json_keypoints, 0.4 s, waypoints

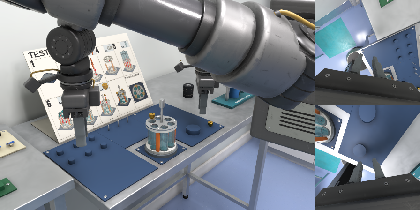R 375 -122 62, 0 1 -100, 52 -85 -1, 30. L 451 330 145, 0 0 -100, 67 -74 0, 29. Base. Camera -13 726 492, 51 -76 -42, -83 -56 1
{"right": {"points": [375.3, -122.6, 182.3, 362.4, -100.7, 62.5, 388.4, -142.9, 62.2]}, "left": {"points": [451.7, 330.2, 265.4, 467.7, 312.1, 145.4, 435.2, 348.3, 145.4]}, "base": [0.0, 0.0, 0.000]}

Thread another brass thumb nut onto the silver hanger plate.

{"right": {"points": [358.1, -160.3, 140.5, 339.6, -142.7, 20.6, 375.7, -176.6, 20.3]}, "left": {"points": [451.6, 330.4, 265.1, 467.6, 312.3, 145.0, 435.1, 348.5, 145.1]}, "base": [0.1, 0.0, 0.000]}
